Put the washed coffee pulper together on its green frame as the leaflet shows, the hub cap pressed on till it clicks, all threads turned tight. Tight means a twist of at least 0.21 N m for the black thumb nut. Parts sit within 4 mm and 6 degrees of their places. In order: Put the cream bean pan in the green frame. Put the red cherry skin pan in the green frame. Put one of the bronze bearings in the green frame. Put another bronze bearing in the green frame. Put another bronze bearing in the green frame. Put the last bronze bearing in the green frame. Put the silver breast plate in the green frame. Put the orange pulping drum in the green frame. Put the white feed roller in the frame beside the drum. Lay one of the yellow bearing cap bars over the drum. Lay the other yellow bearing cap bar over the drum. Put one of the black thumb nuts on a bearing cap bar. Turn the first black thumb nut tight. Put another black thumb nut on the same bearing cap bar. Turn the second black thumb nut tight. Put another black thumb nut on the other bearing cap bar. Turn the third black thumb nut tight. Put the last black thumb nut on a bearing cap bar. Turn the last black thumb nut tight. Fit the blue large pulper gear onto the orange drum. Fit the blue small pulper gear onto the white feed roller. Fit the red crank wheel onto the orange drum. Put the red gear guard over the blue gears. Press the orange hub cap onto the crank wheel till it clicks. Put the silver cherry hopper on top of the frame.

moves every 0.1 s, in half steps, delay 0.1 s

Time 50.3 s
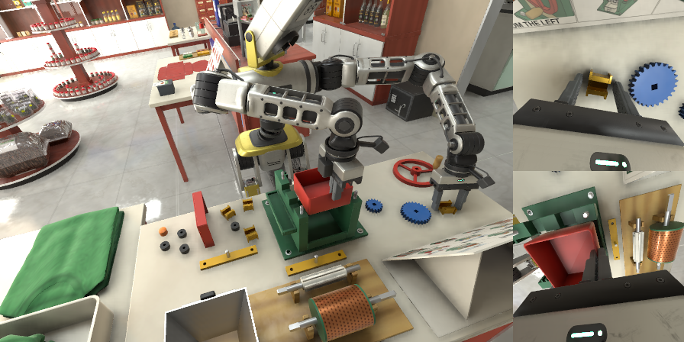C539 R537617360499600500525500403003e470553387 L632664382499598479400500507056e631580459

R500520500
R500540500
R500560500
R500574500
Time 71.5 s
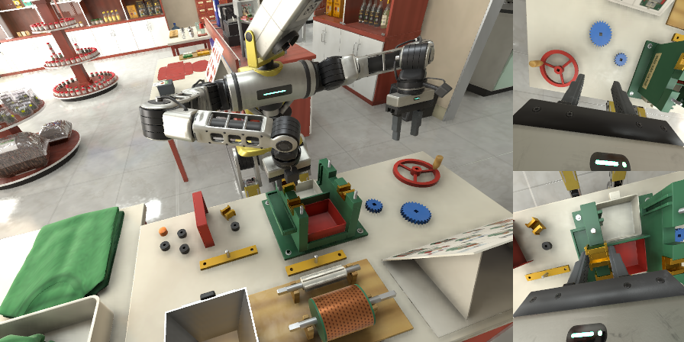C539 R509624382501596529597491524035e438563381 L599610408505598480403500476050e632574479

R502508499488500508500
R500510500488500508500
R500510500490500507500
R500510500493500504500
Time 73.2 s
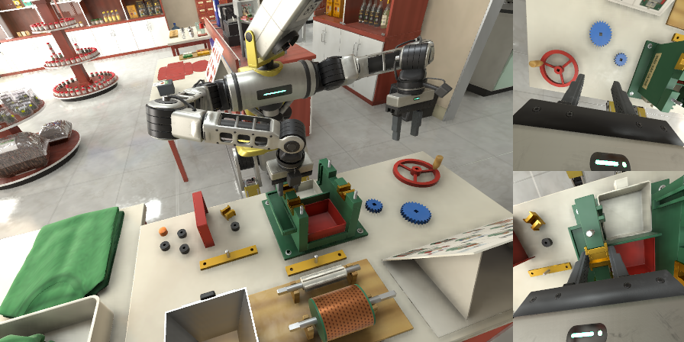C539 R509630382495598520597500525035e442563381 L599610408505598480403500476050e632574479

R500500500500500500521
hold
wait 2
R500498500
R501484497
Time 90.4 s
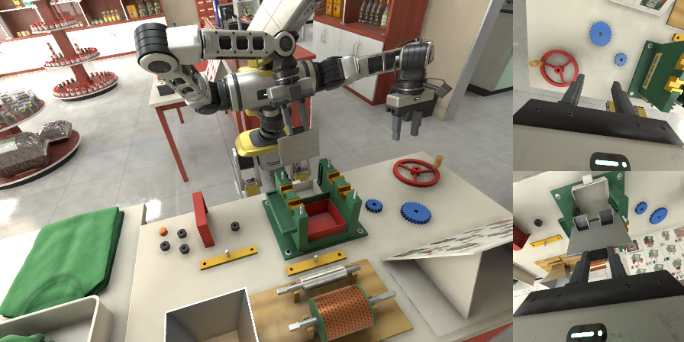C539 R521594401515593468597493524032e444530399 L599610408505598480403500476050e632574479

R505520497e507506493
Re501502497
hold
hold
hold
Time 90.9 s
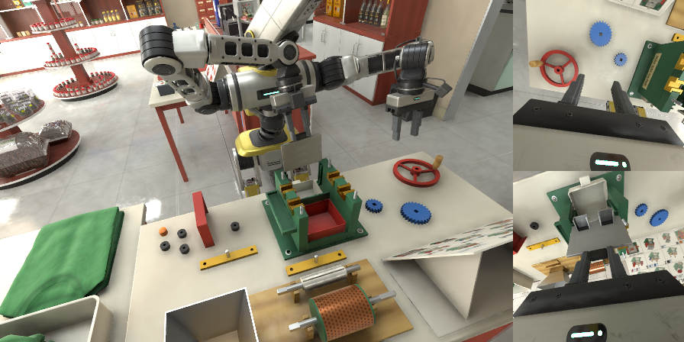C539 R521596400515594468597492524032e445531398 L599610408505598480403500476050e632574479

R503500501
R503502501500498500500
R503502501
R500502500
R500506500
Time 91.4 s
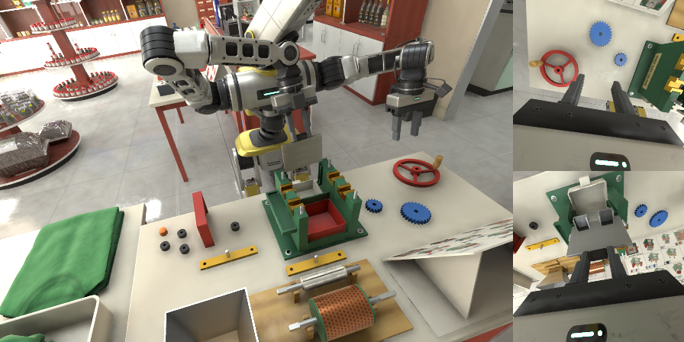C539 R522597400515594468597492525032e445531398 L599610408505598480403500476050e632574479

R500508500
R497508499
R494504499
hold
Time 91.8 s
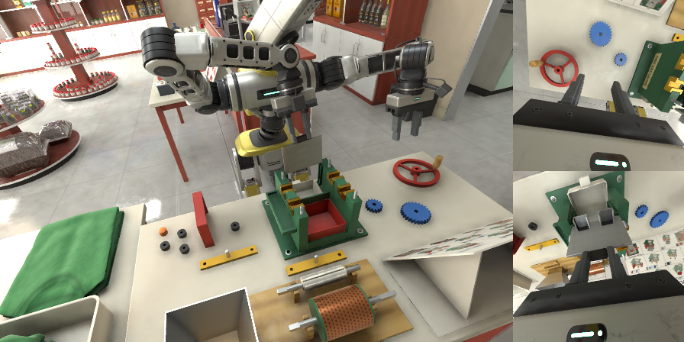C539 R521599400515594468597493525032e445532397 L599610408505598480403500476050e632574479

R500502500499500503500
R504506502497500507500
R506508501498500508500
R506506501498500508500
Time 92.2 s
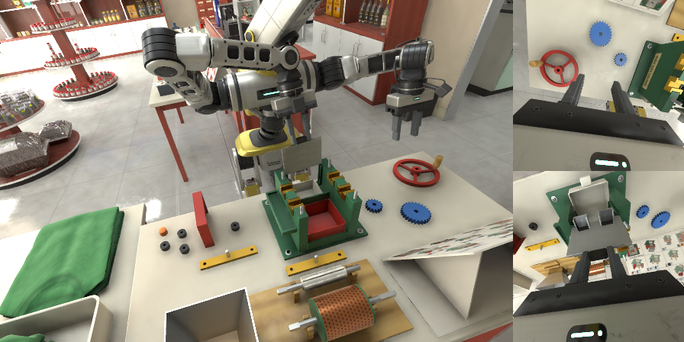C539 R522600400514594468597494525032e447531397 L599610408505598480403500476050e632574479

R507506503497500507500
R507506503499500506500
R503502501499500503500
R500500500
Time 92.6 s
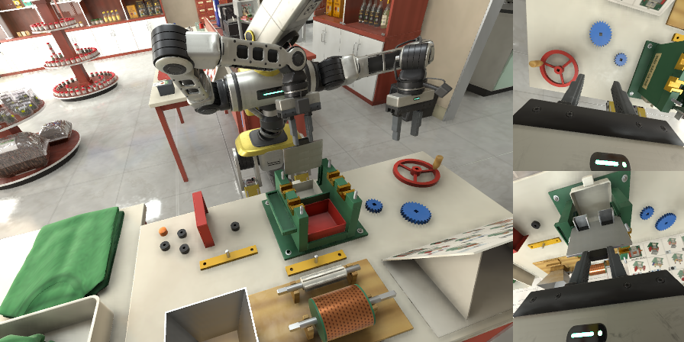C539 R523601401509594467597499525032e452531398 L599610408505598480403500476050e632574479

hold
hold
R501518502
R501538502
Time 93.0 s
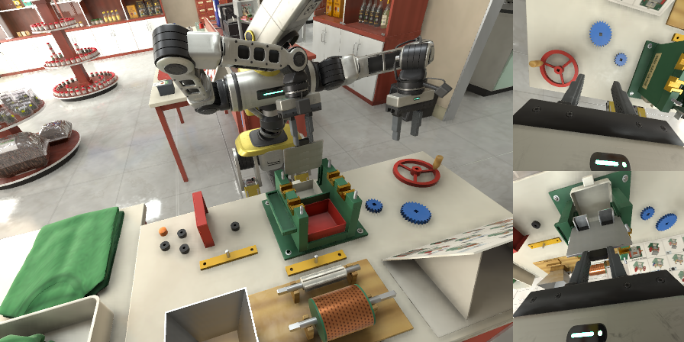C539 R523602400509594466597500525032e452531398 L599610408505598480403500476050e632574479

R500548500e517510494
R500550500e517510494
R501544502
R501532502
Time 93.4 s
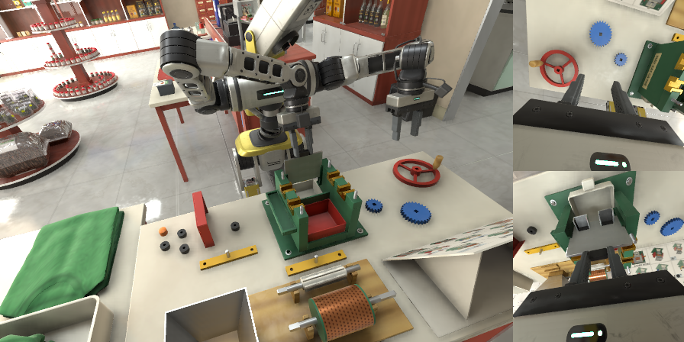C539 R524614401509594467597500525032e456534395 L599610408505598480403500476050e632574479

R500522500
R500516500
R500508500
hold
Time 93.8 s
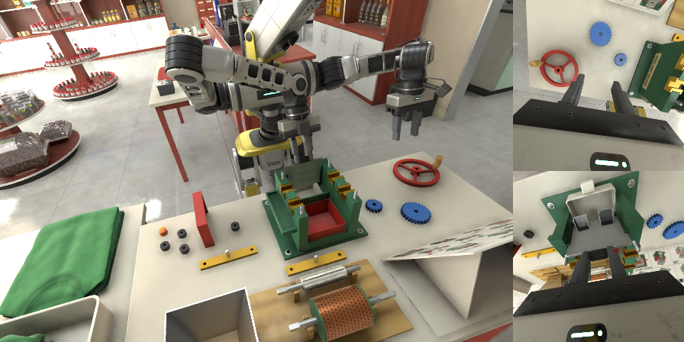C539 R524618401509594466597500525032e458535395 L599610408505598480403500476050e632574479

hold
R498500501500500500540
R498500501500500500540
R500500500502500499540
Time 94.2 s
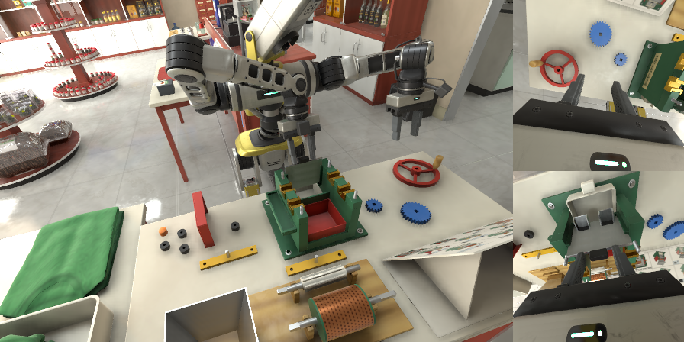C539 R523618401509594466597500525072e458535395 L599610408505598480403500476050e632574479

R502500499502500499520
hold
hold
R498498501
R497482507
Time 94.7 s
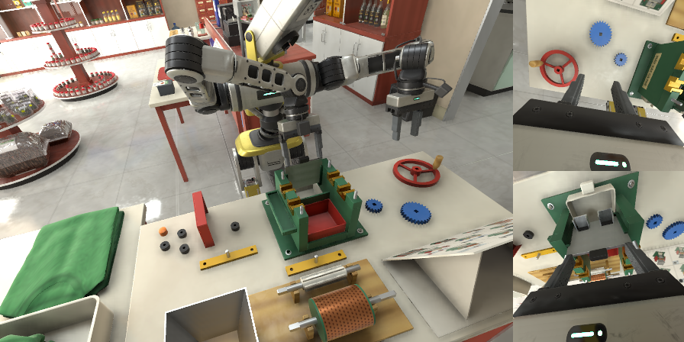C539 R524618401509594467597499525092e458536394 L599610408505598480403500476050e632574479

R497466509498502501500
R497464499499506498500
R499468484502512496500
R500470464504520495500
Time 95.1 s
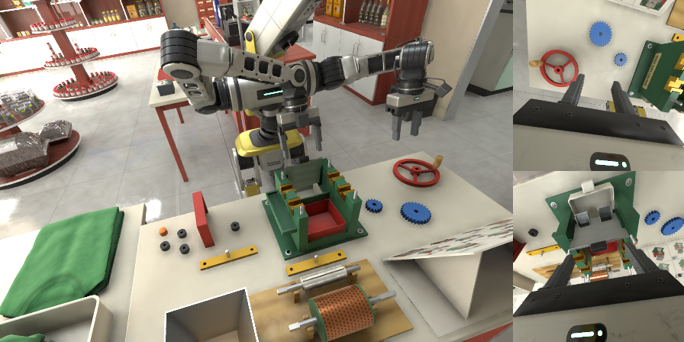C539 R523610400509594467598498521092e454533396 L599610408505598480403500476050e632574479

R501470450504528495500
R501472442506534494500e486498500
R501472440507534493500
R500474438505534492500
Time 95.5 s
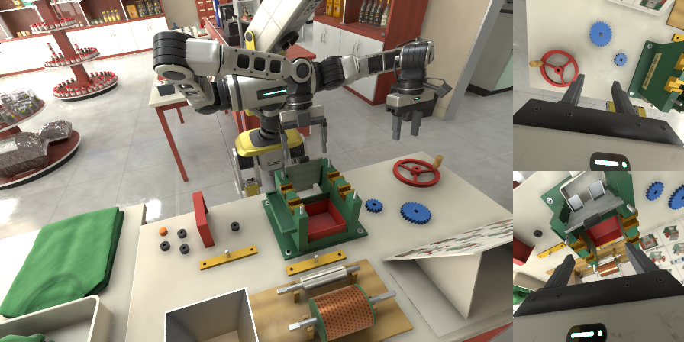C539 R523605390506595469600494500092e452533396 L599610408505598480403500476050e632574479

R500480438505534492500
R501486440505534492500
R501490440506534494500
R501494440507536493500
